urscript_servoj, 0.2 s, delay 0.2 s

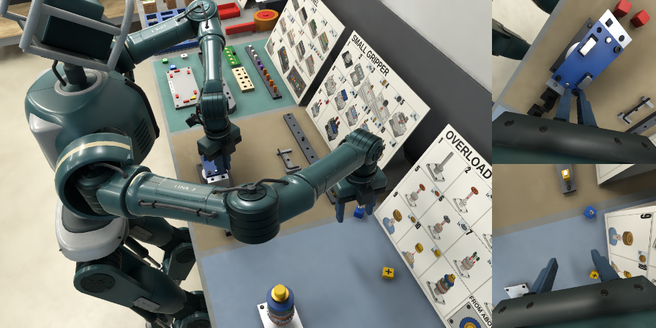R joints 98 40 -106 71 -81 82 -60, 568 -282 107, 0 -1 -100, 100 0 0, 63. L joints 101 12 -106 117 -86 73 -139, 311 -11 88, 1 0 -100, 88 47 0, 13. Torso joints 404. Base. Camera 200 -889 938, 14 71 -69, 96 -26 -7
servoj([1.7032, 0.6911, -1.8481, 1.2382, -1.4164, 1.4257, -1.0487]) # right
rq_move(110) # right
servoj([1.7691, 0.2060, -1.8521, 2.0348, -1.5062, 1.2699, -2.4257]) # left
rq_move(226) # left
set_torso([0.404])
set_base([0.000, 0.000, 0.0000])

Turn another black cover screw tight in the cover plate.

servoj([1.7727, 0.2080, -1.8589, 2.0322, -1.5058, 1.2676, -2.0109]) # left
rq_move(252) # left
set_base([0.000, 0.000, 0.0003])
